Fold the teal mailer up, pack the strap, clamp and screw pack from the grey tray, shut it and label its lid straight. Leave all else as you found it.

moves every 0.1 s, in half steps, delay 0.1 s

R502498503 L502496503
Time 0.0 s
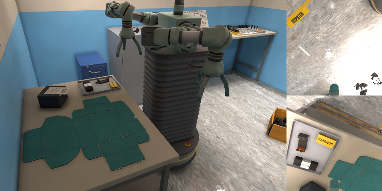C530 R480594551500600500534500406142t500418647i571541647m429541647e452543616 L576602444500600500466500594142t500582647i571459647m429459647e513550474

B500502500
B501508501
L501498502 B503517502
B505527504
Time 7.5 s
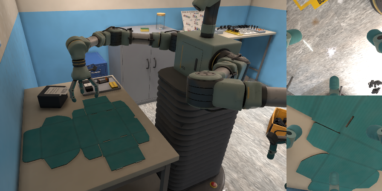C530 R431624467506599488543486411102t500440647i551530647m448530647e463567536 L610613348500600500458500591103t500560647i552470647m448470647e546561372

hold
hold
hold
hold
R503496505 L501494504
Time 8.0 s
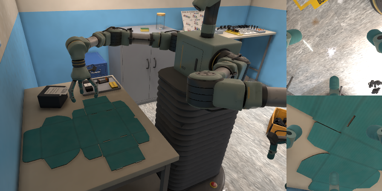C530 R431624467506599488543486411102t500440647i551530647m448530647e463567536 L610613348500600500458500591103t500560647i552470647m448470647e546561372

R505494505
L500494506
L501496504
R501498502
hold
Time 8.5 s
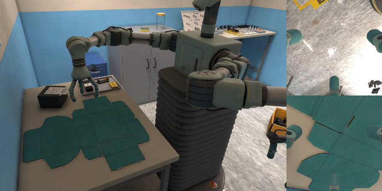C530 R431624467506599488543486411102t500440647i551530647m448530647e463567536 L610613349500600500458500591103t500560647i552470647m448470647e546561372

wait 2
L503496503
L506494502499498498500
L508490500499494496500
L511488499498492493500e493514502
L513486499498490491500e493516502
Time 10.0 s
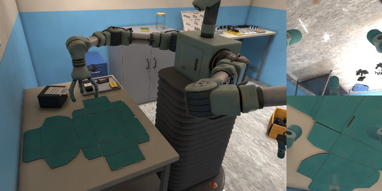C530 R431624467506599488543486411102t500440647i551530647m448530647e463567536 L617606346517598497442513580103t500560647i552470647m448470647e546569371

L521450491485470471500e498546501
L518448488484470469500e497554503
L513446489482468468500e499558502
L508442488480468468500e501560502
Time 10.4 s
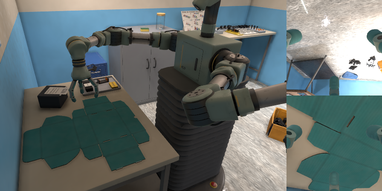C530 R431624467506599488543486411102t500440647i551530647m448530647e463567536 L621599344531595494433526570103t500560647i552470647m448470647e546576371

L503440488476468465500e503560503
L495436486473468464500e505562505
L489436487471470461500e509570506
L480436488467470460500e513570506
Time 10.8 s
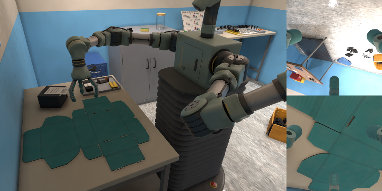C530 R431624467506599488543486411102t500440647i551530647m448530647e463567536 L622590341550586491429546553103t500560647i552470647m448470647e547585371

L472438488465472460500e514574508
L462442488461474459500e516574510
L451444489458476458500e520576512
L441450488454480455500e523578514
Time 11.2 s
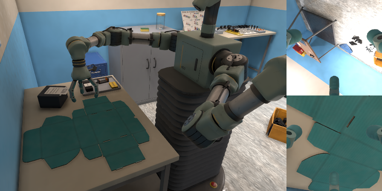C530 R431624467506599488543486411102t500440647i551530647m448530647e463567536 L619578339572568486437572528103t500560647i552470647m448470647e550597372

L432458492452482456500e527580516
L422468491450486455500e530580518
L412478495448490455500e537580518
L404490497444496454500e540582521
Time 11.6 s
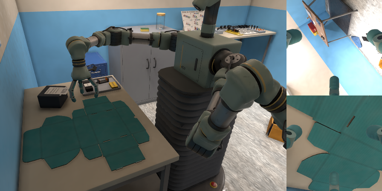C530 R431624467506599488543486411102t500440647i551530647m448530647e463567536 L608571336588543480456590500103t500560647i552470647m448470647e554609374

L399504500442502453500e545582525
L393518504442510453500e550582528
L390534510442516453500e558580530
L391550514441522451500e571582529
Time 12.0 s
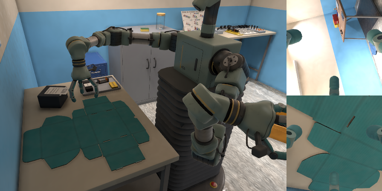C530 R431624467506599488543486411102t500440647i551530647m448530647e463567536 L594569335595515473477594474103t500560647i552470647m448470647e562623377

L402560517442530445500e588578528
L425554517446532438500e606570522
L451534514455534430500e625556513
L467508514463532422500e638538504
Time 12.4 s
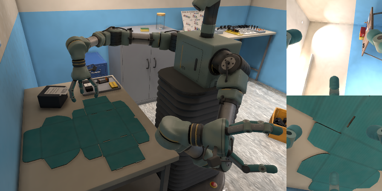C530 R431624467506599488543486411102t500440647i551530647m448530647e463567536 L575577337587471461501582443103t500560647i552470647m448470647e576636382

L468490518470528413500e646520498
L455482527472526405500e646502496
L435490541472524397500e644488495
L415504556471524391500e642474495
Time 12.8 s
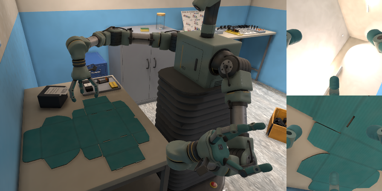C530 R431624467506599488543486411102t500440647i551530647m448530647e463567536 L568577339556429458524563426103t500560647i552470647m448470647e599641382

L396528571471526385500e633462492
L377550579475528386500e611456488
L359568576483530394500e572460486
L340574565495530410500e519472482
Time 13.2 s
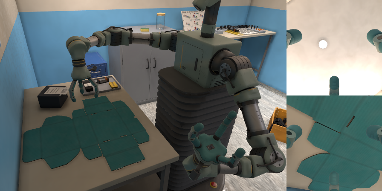C530 R431624467506599488543486411102t500440647i551530647m448530647e463567536 L553578348505406466541534415103t500560647i552470647m448470647e622636381

L320568555508532423500e468488479
L303556555516536434500
L294546567514540440500
L296538588509544442500
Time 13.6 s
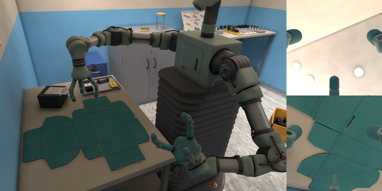C530 R431624467506599488543486411102t500440647i551530647m448530647e463567536 L521592359449419471534511407103t500560647i552470647m448470647e622633378

L304534611501548442500
L319532636495552443500e390478470
L337532653486554443500e390466468
L358532667478558444500e390456468
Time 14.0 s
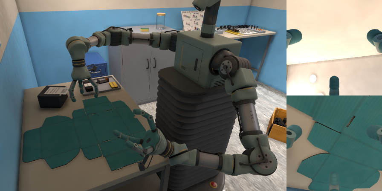C530 R431624467506599488543486411102t500440647i551530647m448530647e463567536 L488600375421441486513506401103t500560647i552470647m448470647e605632375

L382534675471560445500e394450471
L409536678465562447500e397444474
L434538677460562450500e401436475
L461540670454564455500e404430478
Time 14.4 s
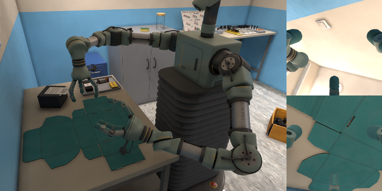C530 R431624467506599488543486411102t500440647i551530647m448530647e463567536 L467608404407469520481493402103t500560647i552470647m448470647e589626370

L484542659452564456500e408424479
L507546643449564457500e413420483
L526548625449562459500e419414486
L546550608448562461500e426412488
